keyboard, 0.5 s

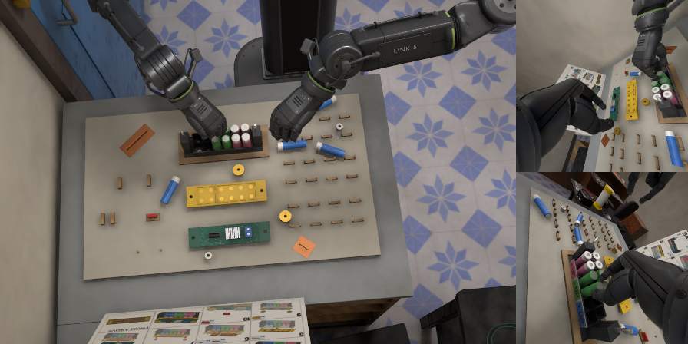R -164 1278 535, 1 100 -3, 76 -2 -65, 6, tips 13 26 104, 13 52 106, 5 38 52, -9 36 47, -18 35 43. L -11 1162 478, -10 98 -20, 79 20 58, 11, tips 13 -23 105, 13 -56 106, 5 -37 62, -8 -34 55, -18 -33 50. Base. Camera 1364, -5 95 32, 100 6 0

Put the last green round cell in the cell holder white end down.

R> f1 x6
